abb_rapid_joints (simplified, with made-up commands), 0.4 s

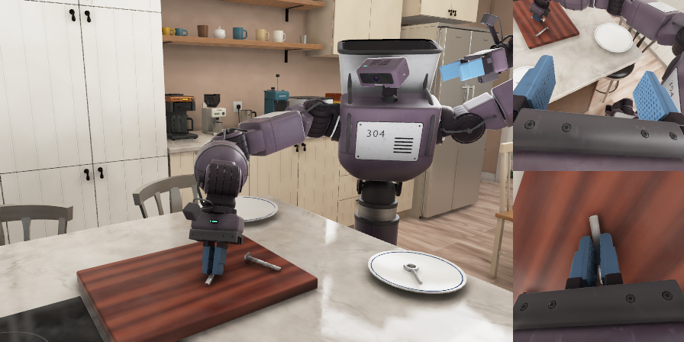R joints 77 56 -52 59 69 -64 -159, 857 -391 44, 46 0 -89, -4 -100 -2, 9. L joints 2 122 43 130 4 28 -59, 436 117 418, 17 -94 -31, -98 -17 -2, 94. Torso joints 190. Camera 1564 -174 405, -96 -18 -22, -18 98 0
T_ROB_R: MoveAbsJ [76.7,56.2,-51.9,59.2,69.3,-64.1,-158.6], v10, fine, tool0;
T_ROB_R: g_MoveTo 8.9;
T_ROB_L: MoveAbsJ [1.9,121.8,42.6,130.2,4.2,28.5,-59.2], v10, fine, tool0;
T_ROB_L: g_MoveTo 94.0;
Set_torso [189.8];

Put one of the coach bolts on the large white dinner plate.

T_ROB_R: MoveAbsJ [77.9,62.3,-52.3,68.3,71.1,-68.3,-153.7], v150, fine, tool0;
T_ROB_R: g_MoveTo 0.0;
T_ROB_L: MoveAbsJ [1.8,121.8,42.7,130.2,4.3,28.4,-59.3], v10, fine, tool0;
